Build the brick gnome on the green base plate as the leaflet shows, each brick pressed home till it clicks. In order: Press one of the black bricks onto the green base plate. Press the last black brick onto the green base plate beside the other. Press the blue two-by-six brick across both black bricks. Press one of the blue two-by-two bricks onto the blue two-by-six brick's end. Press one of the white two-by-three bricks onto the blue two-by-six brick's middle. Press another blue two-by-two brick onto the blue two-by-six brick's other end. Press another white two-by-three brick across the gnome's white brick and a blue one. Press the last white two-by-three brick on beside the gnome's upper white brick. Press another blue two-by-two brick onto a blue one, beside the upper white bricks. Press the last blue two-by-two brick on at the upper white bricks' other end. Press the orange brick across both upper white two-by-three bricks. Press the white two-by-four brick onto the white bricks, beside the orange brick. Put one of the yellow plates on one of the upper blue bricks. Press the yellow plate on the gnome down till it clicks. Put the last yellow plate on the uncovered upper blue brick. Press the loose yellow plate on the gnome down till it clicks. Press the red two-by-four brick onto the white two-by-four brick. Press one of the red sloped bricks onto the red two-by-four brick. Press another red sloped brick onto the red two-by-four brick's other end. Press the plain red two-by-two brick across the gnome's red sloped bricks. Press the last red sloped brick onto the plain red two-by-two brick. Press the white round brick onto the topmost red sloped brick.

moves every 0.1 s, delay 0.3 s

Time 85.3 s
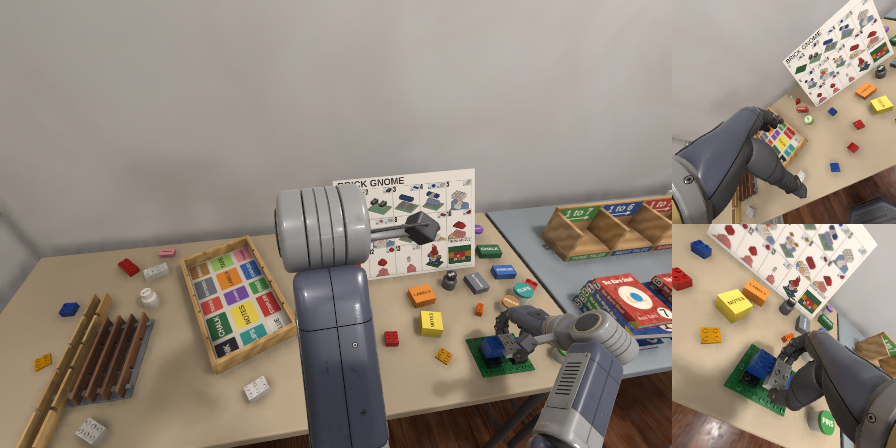C540 R600671350498600500484500599043t515515624i524573625m506572625r490543556l478542551e561634267 L498593329500600500516500401096t515512623i521394624m504394625r487393622l472396602e513596250

R499503498t502529494i499485496m500486496r500500501
R499506498t503541487i498479493m499480493
R498508497499499501500t503542487
R498510496t504543486i498479494m499480493
R498513496498500501500r500500499
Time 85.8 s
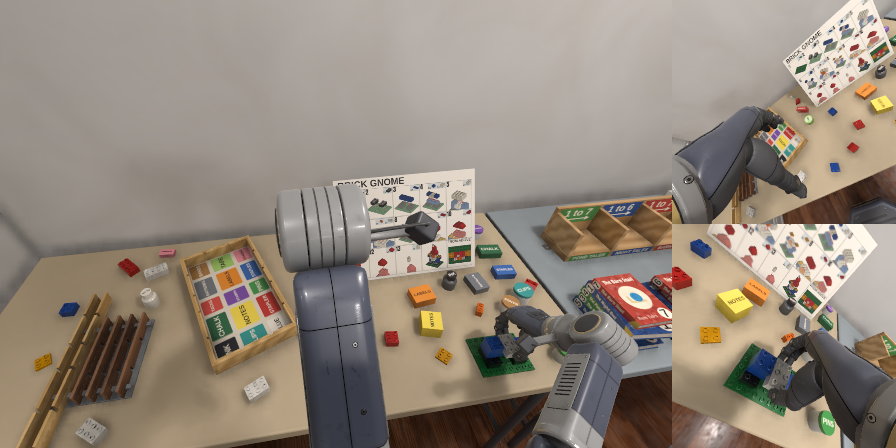C540 R601672351498600501484499599042t515515624i524572625m506571625r490543556l478542551e561634267 L498593330500600500516500401096t515512623i521394624m504394625r487393622l472396602e513596251

R497517494497500501500
R497517494i497480494m500479492
hold
hold
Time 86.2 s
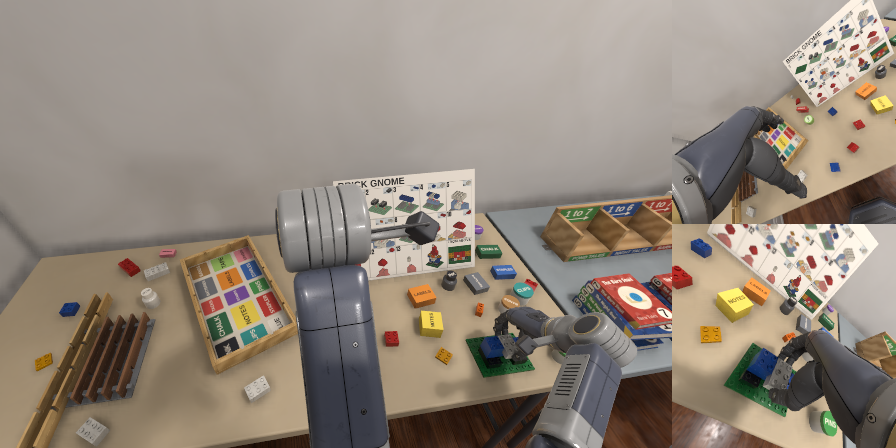C540 R601673351498600501484499599041t515515624i524571625m506571625r490543556l478542551e561634268 L498593330500600500516500401096t515512623i521394624m504394625r487393622l472396602e513596251

R498508496499499500500t502523496i499490498m500489497
R499501498500500500500t500501500i501500500m500500501
R499500499t500499500i501501500m500501500
Rt500498500i500503500m500503500
Rt500498500i500504500m500504500
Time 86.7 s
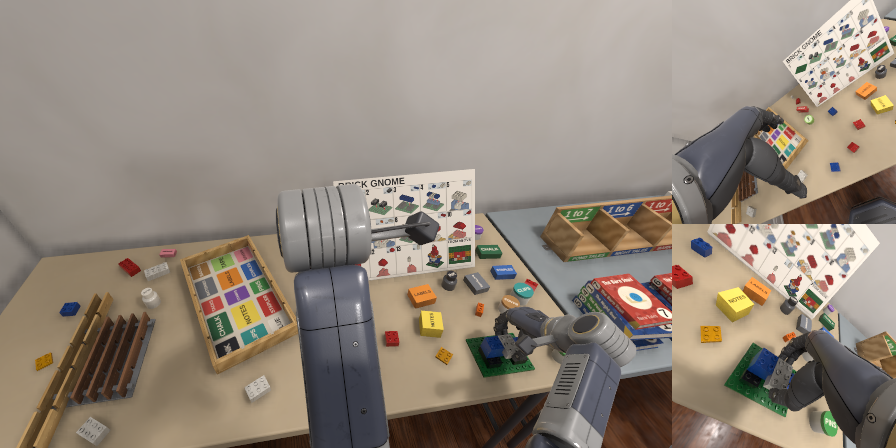C540 R601673351498600500483499599041t515515624i523572625m506571625r490543556l478542551e561634268 L498593330500600500516500401096t515512623i521394624m504394625r487393622l472396602e513596251

R499497498t500495499i500508500m500509500r500499502l500499501
R499488499t500496500i500508501m500509500r500497503l501497503
R498479499t500498500i500506500r500498506l500499504
R493479498500498500500t500501500r500499504l500499503
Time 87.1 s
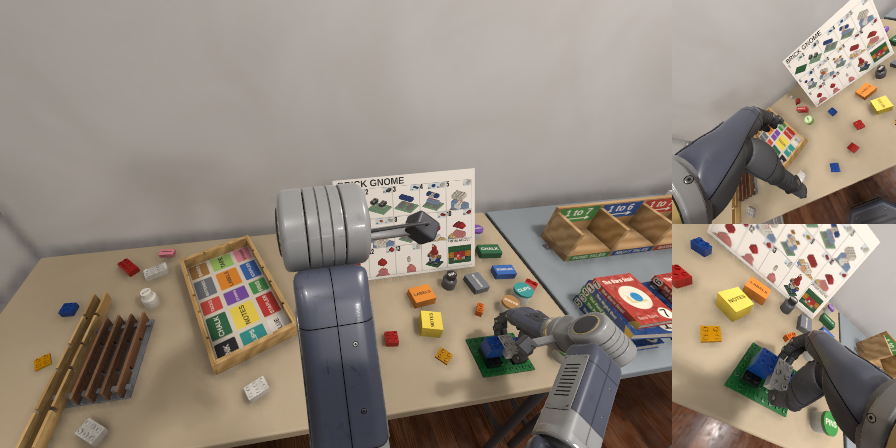C540 R600673350498600500483500599048t515512624i524575625m506575625r490543556l478542551e560634267 L498593329500600500516500401096t515512623i521394624m504394625r487393622l472396602e513596250

R484483496500496500500t500502500i500501500l500501504
R469489493500493500500r500500502
R457493491500489500500r500500502
R450497490500486500500r500500502l500500501
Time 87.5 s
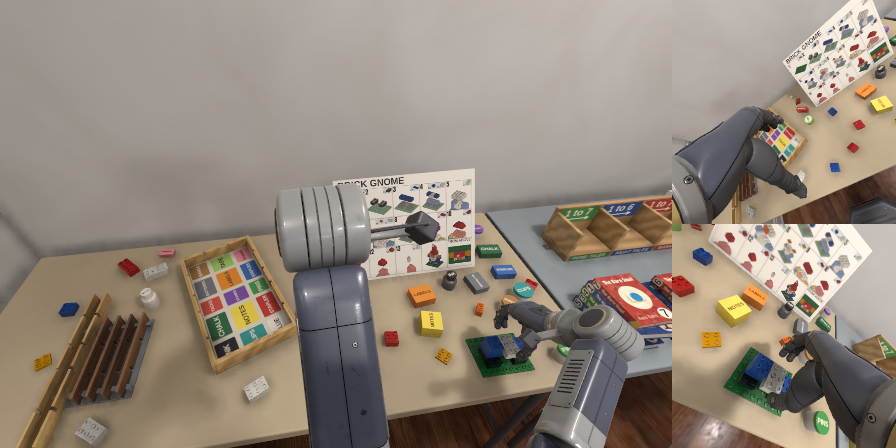C540 R599666350498600500482499598060t515508624i524583625m506583625r490540561l478540555e561634268 L498593329500600500516500401096t515512623i521394624m504394625r487393622l472396602e513596250

R447500489500484500500r500500502
R447502489500482500500r500500502l501499501
R448503490500481500500r500500502
R450503490500482500500
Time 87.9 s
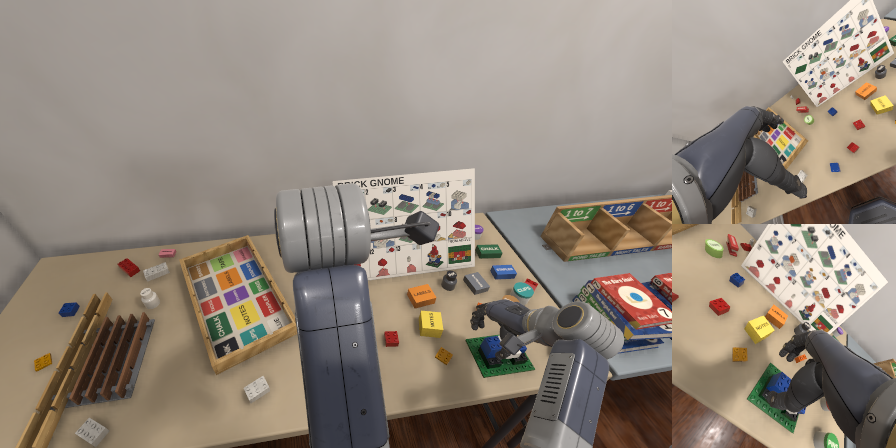C540 R583663347498600500467499595059t515510624i524583625m506583625r490540563l478540558e556635261 L498593329500600500516500401096t515512623i521394624m504394625r487393622l472396602e513596250

R451503490500482500500l500499501
R452502490500481500500
R453502490500481500500
R453503490500482500500
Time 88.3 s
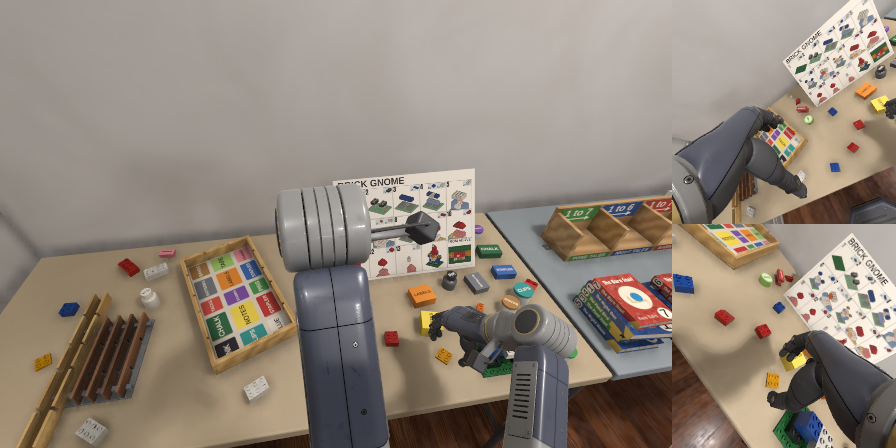C540 R560665342499600499443500582059t515510624i524583625m506583625r490540566l479539559e553636255 L498593329500600500516500401096t515512623i521394624m504394625r487393622l472396602e513596250

R452503489500482500500
R450503489500482500500
R449503489501482500500
R448504490501482500500
